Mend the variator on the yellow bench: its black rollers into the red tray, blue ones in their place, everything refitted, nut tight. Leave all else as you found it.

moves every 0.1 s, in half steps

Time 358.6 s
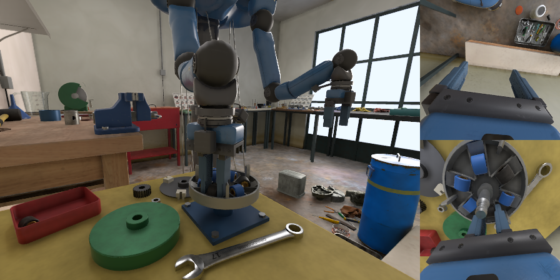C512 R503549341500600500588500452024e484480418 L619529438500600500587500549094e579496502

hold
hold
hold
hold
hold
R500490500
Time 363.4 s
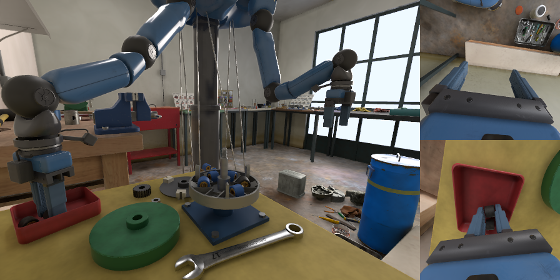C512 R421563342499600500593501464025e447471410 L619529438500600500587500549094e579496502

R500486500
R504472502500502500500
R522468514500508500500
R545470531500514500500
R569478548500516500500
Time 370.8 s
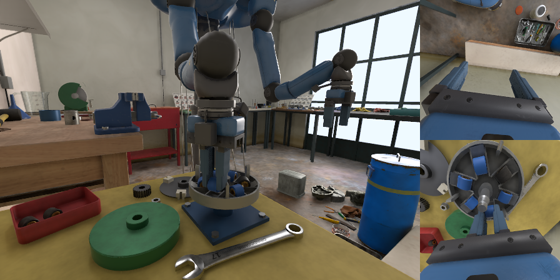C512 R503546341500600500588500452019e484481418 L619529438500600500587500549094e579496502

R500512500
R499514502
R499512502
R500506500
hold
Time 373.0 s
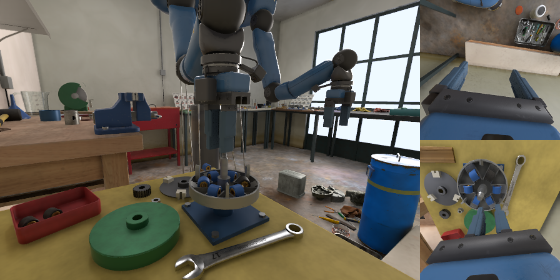C512 R506527343500600499566500424024e485481419 L619529438500600500587500549094e579496502

R535494524502536501500
R540498524500536500500
R540502524500536500500
R534510522500536500500
R526520516500536500500
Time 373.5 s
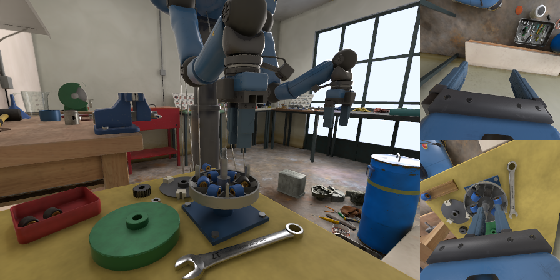C512 R515527349499600500539500408024e489483423 L619529438500600500587500549094e579496502

R517530512500536500500
R508538506498536499500
R505540504498532499500
R503532503501526498500
R502520501501516498500
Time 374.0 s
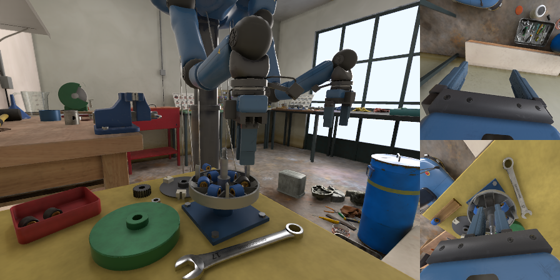C512 R519537351500600500505500400024e490484425 L619529438500600500587500549094e579496502

hold
hold
hold
R499500502
hold
R499500502
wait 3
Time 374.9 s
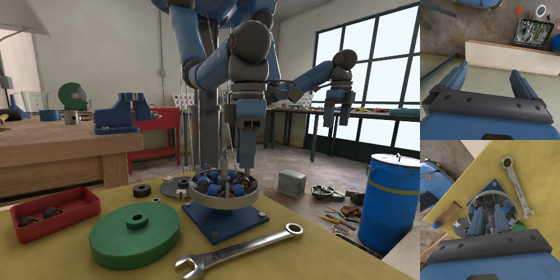C512 R519538351500600500503500400024e489484425 L619529438500600500587500549094e579496502

R499514502
R500530500
R500538500
R500540500
R499532502
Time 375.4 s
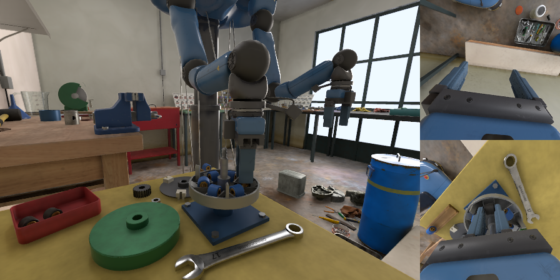C512 R519547351500600500503500400024e489484425 L619529438500600500587500549094e579496502

R500520500
R500510500
hold
hold
R500498500500500500476
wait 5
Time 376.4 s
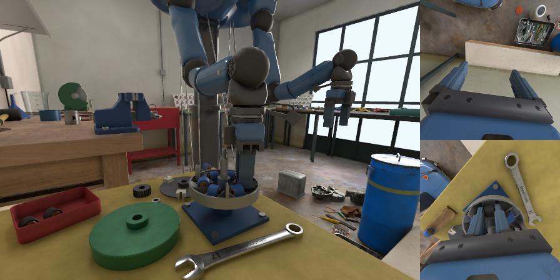C512 R519549351500600500503500400024e489484425 L619529438500600500587500549094e579496502

hold
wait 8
R500498500
hold
hold
hold
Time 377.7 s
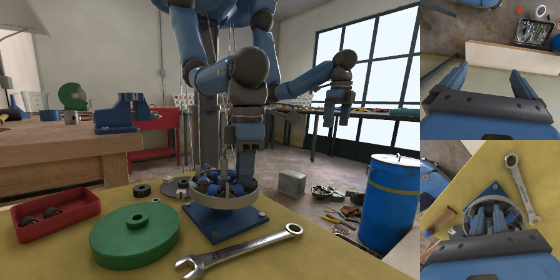C512 R519549351500600500503500400019e489484425 L619529438500600500587500549094e579496502

R500490500
R500478500
R500466500
R500456500
R499452502
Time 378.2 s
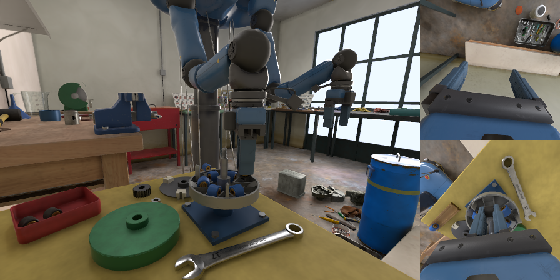C512 R519542351500600500503500400019e489484425 L619529438500600500587500549094e579496502

R499450502
R496436500500490500500
R487424499500480500500
R459436499502474501500
R428458501502472501500
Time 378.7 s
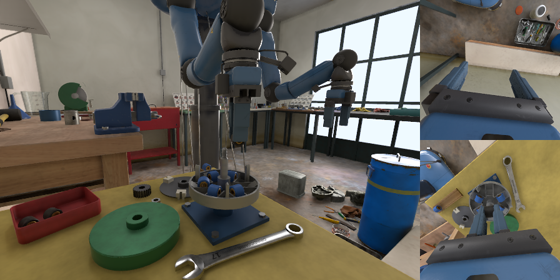C512 R513524351500600500519500402019e488484424 L620529438500600500587500549094e579496502

R406484500500472500500
R397506501500470500500
R395526500499470502500
R400538500499472502500
R402542499499472502500
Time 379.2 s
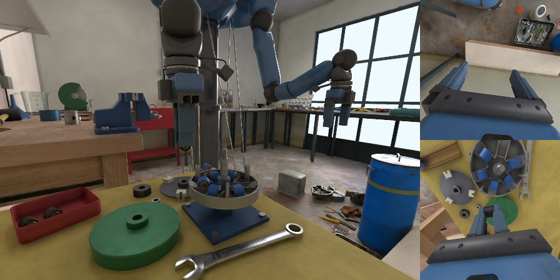C512 R485529351500600500545500411019e477488428 L619529438500600500587500549094e579496502

R402542499500470500500
R402542501502470501500
R402542501499472502500
R402542501499472502500
R402542501500472500500
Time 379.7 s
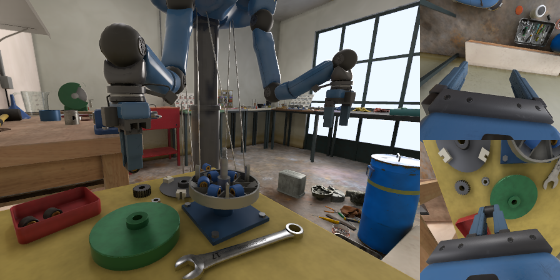C512 R458541351500600500568500426019e467489430 L619529438500600500587500549094e579496502

R402540499500472500500
R402540499499470502500
R409538499499472502500
R417534501499476502500
R441524500499482502500
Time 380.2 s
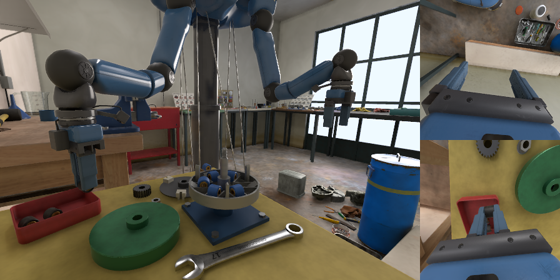C512 R433551351500600500584500445019e457487427 L619529438500600500587500549094e579496502

R465514500500490500500
R485504500500496500500
R497500501
hold
hold
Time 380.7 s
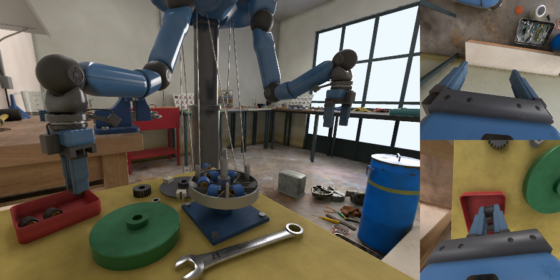C512 R430553351500600500585500448019e455485426 L619529438500600500587500549094e579496502

R499512502
R497528503
R497536501
R500538500
R500530500
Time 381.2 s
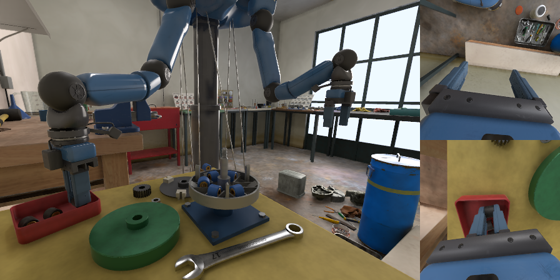C512 R430561351500600501585500448019e454485425 L619529438500600500587500549094e579496502

R500518500
R499508502
R499502502500500500510
R500500500500500500506
R500498500
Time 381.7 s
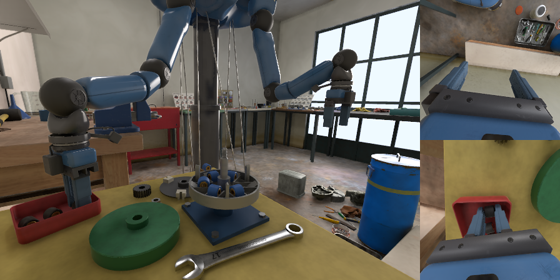C512 R430563351500600500585500448027e454484424 L619529438500600500587500549094e579496502

hold
hold
hold
R500486500
R503472503
R521466518500504500500
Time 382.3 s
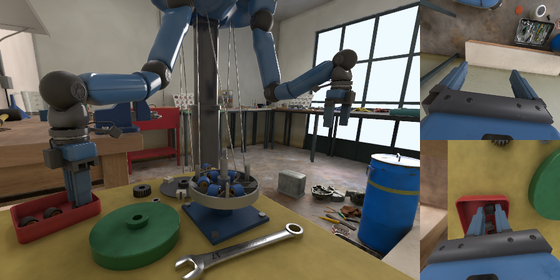C512 R430559351500600500585500448025e455485426 L619529438500600500587500549094e579496502

R541468536500510500500
R564480554500514500500
R578490567500516500505
R582498571500516500500
R584500572500514500500
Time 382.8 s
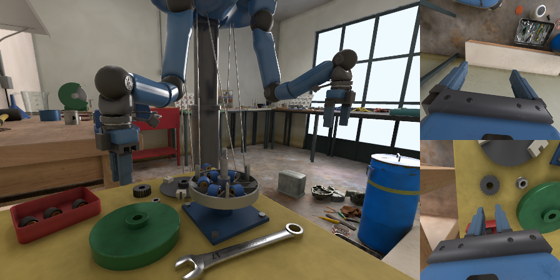C512 R449555368499600500578500437028e464495444 L620529438500600500587500549094e579496502

R582502571501514498500
R582502571501516498500
R582500571500516500500
R581500570500514500500
R582502571501514498500
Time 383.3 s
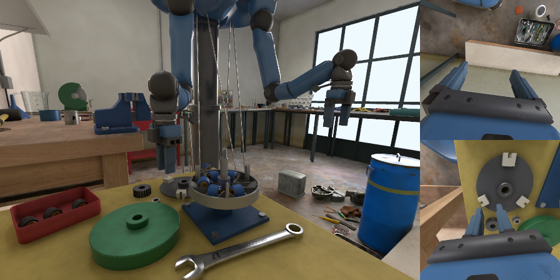C512 R472555387499600499568500427030e470500465 L619529438500600500587500549094e579496502

R582502571501514498500
R581500568501514498500
R580500568501516498500
R577500564501514498500
R568500558501512498500
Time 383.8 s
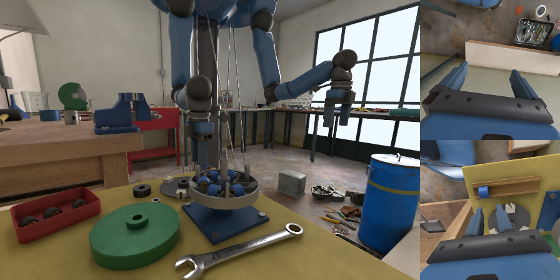C512 R494555406499600500557500418030e468500480 L619529438500600500587500549094e579496502

R550502541501510498500
R531502524
R515500511500502500500
hold
hold
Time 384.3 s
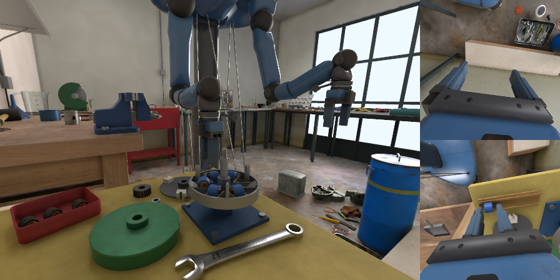C512 R499555410499600500554500416030e466499483 L619529438500600500587500549094e579496502

R500500500
R500502500
R496508500
R488516501
R490524502500502500500
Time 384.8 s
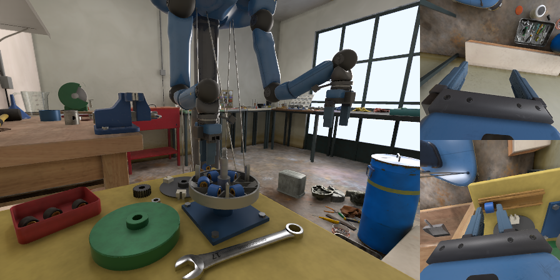C512 R498558411499600500554500416030e466499483 L619529438500600500587500549094e579496502

R496526500
R500522500
R500516500
hold
hold
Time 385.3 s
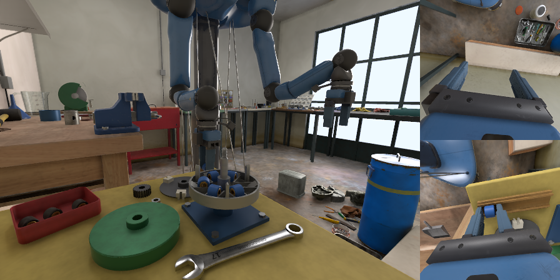C512 R498562411499600500553500416030e465499484 L619529438500600500587500549094e579496502

R500500500500500500470
hold
hold
hold
hold
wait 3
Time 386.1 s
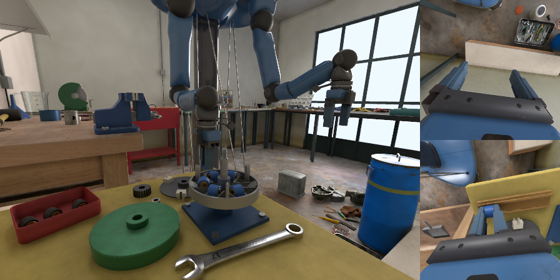C512 R498562411499600500553500416019e465499484 L619529438500600500587500549094e579496502

R500490500
R501480498
R505464485500506500500
R513452466500512500500
R521446442502518501500
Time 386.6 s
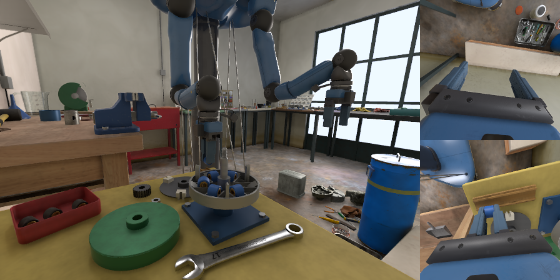C512 R500553405499600500548500412019e467500480 L619529438500600500587500549094e579496502

R527444422500522500500
R531444415500522500500
R531444415500520500500
R531442415500520500500
R531444415500522500500
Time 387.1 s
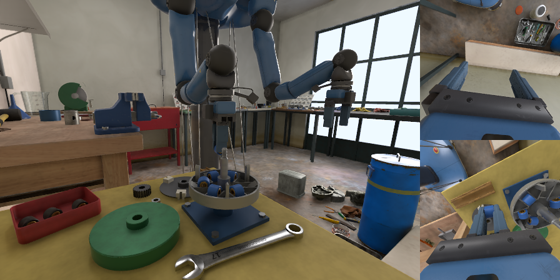C512 R508538382499600500529500404019e477498456 L619529438500600500587500549094e579496502

R532458411498522499500
R535474406498522499500
R534488402500522500500
R534498403498522499500
R528510421498520499500
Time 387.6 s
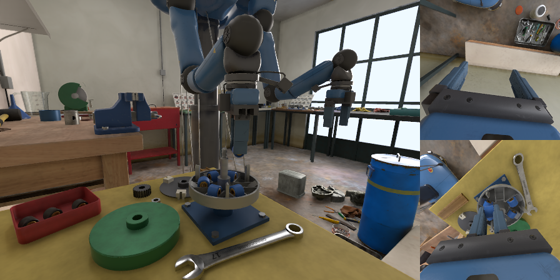C512 R517533356499600500508500400019e487488431 L619529438500600500587500549094e579496502

R520522445498516499500
R509538474
R502548495498502499500
R500544504
R498532504
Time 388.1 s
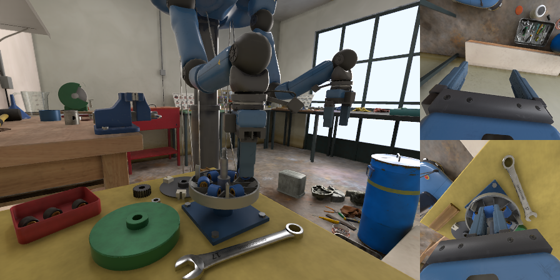C512 R519544351500600500503500400019e490484425 L619529438500600500587500549094e579496502

R499518502
hold
hold
hold
R499502502
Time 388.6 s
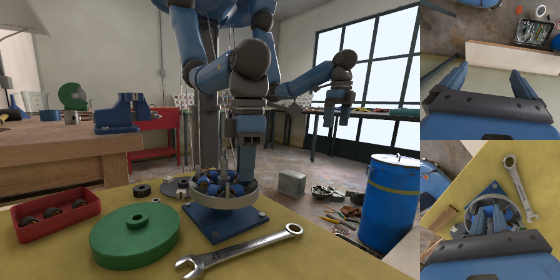C512 R519545351500600500503500400019e490484425 L619529438500600500587500549094e579496502

R500504500
R498508499
R498512499
R500514500
R500512500
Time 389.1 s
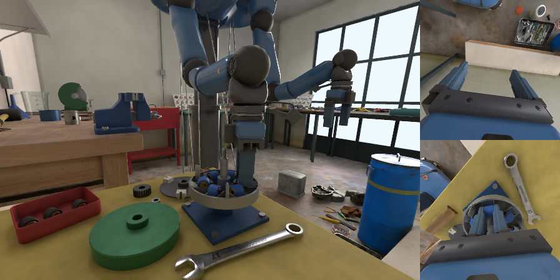C512 R519549351500600500503500400019e490484425 L619529438500600500587500549094e579496502

R500506500
hold
hold
R500500500500500500510
R500500500500500500505
hold
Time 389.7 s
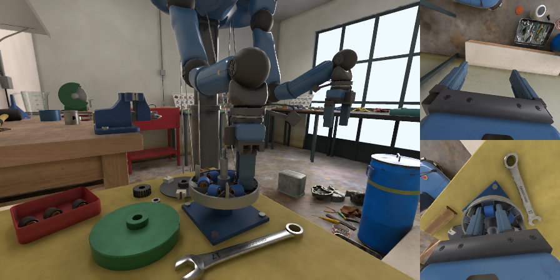C512 R519549351500600500503500400029e490484425 L619529438500600500587500549094e579496502

hold
hold
hold
R499492502
R499478502
R500462500
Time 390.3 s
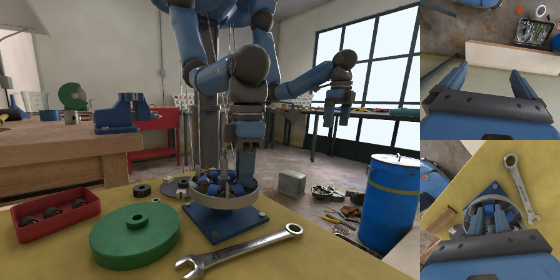C512 R519547351500600500503500400024e489484425 L619529438500600500587500549094e579496502

R500448500
R502442501500492500500
R502440501500478500500
R497442503502468501500
R493448506502464501500
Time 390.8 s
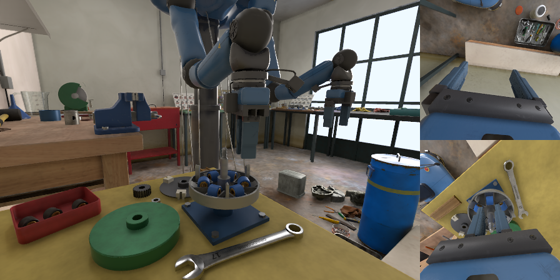C512 R519532351500600500517500401024e490484425 L619529438500600500587500549094e579496502

R483462514500464500520
R468482528500466500500
R458496536502466501500
R455500539502466501500
R455502539500464500500
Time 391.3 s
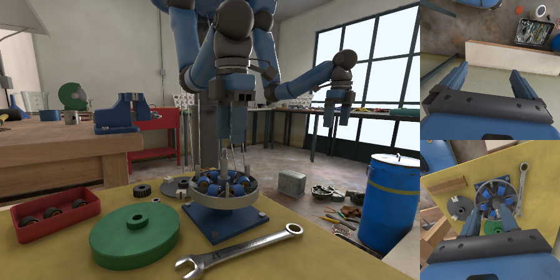C512 R510527358500600500549500413044e485489431 L619529438500600500587500549094e579496502

R457508538500464500500
R458518536500466500500
R461526535502466501500
R461528533502466501500
R461530533500464500500
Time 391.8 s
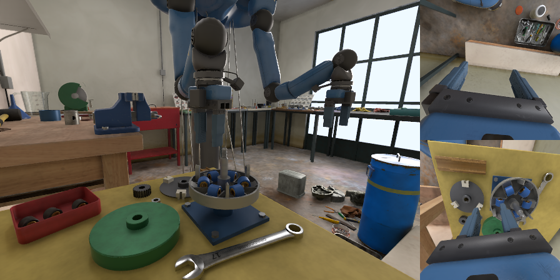C512 R499532368500600500575500434044e479494443 L619529438500600500587500549094e579496502

R461532533500464500500
R464534532500466500500
R468538528500466500500
R472544523500464500500
R474548524499464502500
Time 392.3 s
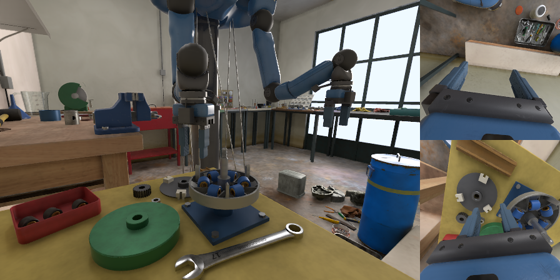C512 R490542376500600500593500463044e474498454 L619529438500600500587500549094e579496502

R475550522499466502500
R476550520500466500500
R476550520500466500500
R480546520500468500500
R485534513500476500500
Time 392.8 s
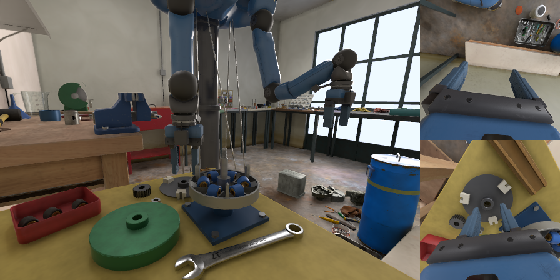C512 R483556382500600500600500495044e472499461 L619529438500600500587500549094e579496502

R492522508500486500500
hold
R500500500
hold
hold
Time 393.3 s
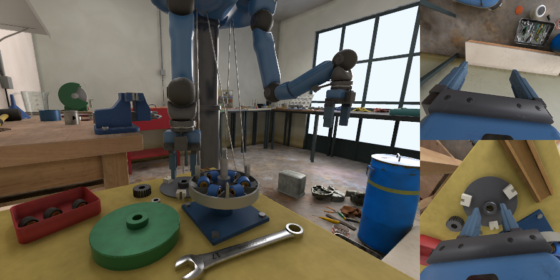C512 R482559383500600500600500501044e472499462 L619529438500600500587500549094e579496502

R500508500
R499516497
R499520497
R500520500
R500518500
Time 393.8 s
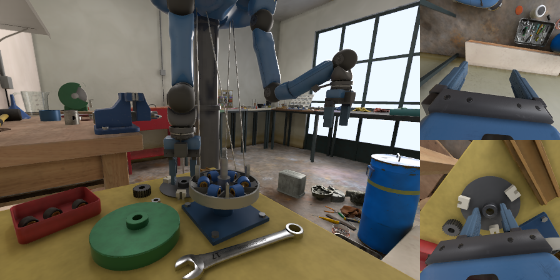C512 R482563383500600500600500501044e472499462 L619529438500600500587500549094e579496502

R500512500
R500506500
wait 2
R499498502500500500460
R499500502500500500460
R500500500500500500460
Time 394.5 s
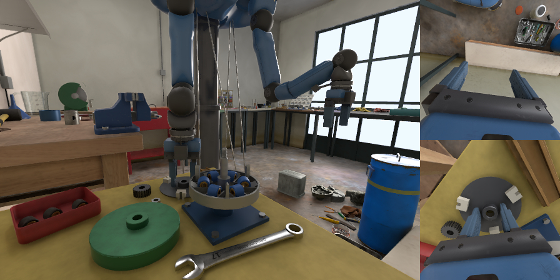C512 R482565383500600500600500501043e472499462 L619529438500600500587500549094e579496502

hold
R500498500500500500467
hold
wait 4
R500492500
R500480500
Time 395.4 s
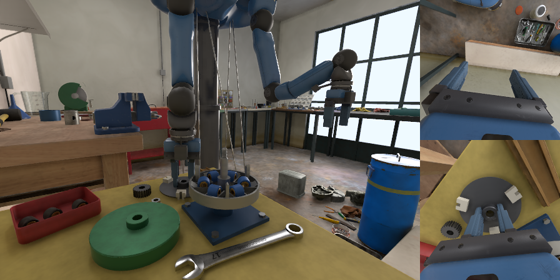C512 R482564383500600500600500501033e472499462 L619529438500600500587500549094e579496502

R503454499
R504430495
R508414492
R509410489
R513412486
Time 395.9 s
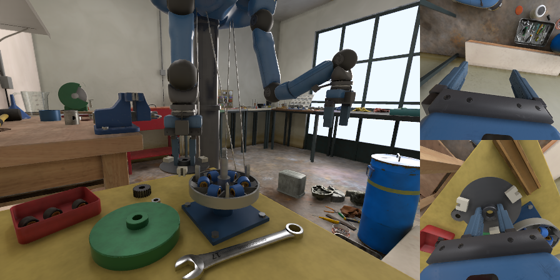C512 R484546381500600500600500501033e472499460 L619529438500600500587500549094e579496502

R515414480
R527426468496500500500
R538438453488500497500
R544446445488500497500
R550454441490500498500
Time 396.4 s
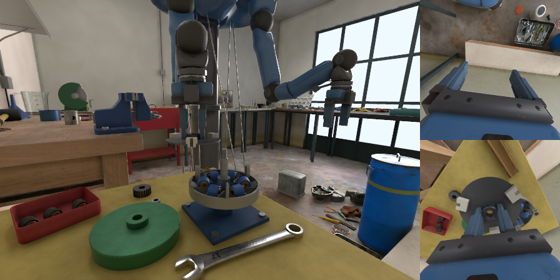C512 R492527371501600494600499501033e476496448 L619529438500600500587500549094e579496502

R551472437498500499500
R552488436508500501500
R552496436512500503500
R550500441510500502500
R534506458
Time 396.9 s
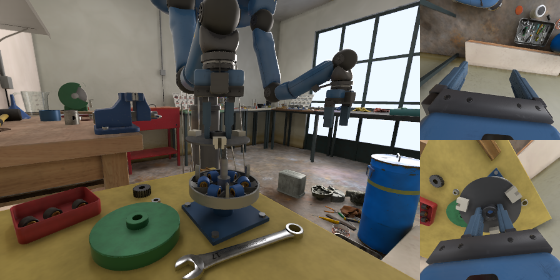C512 R505524355500600499600500501033e484487428 L619529438500600500587500549094e579496502

R518512479
R504508495
hold
hold
hold
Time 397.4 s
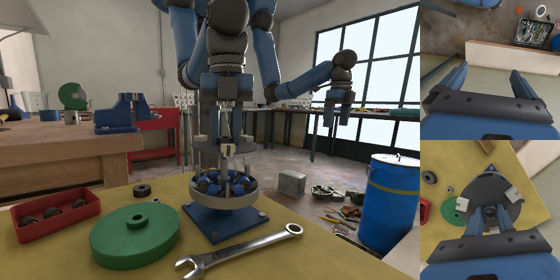C512 R508527351500600500600500501033e485485425 L619529438500600500587500549094e579496502

hold
R500500500
R499506502
R499520502
R499532502
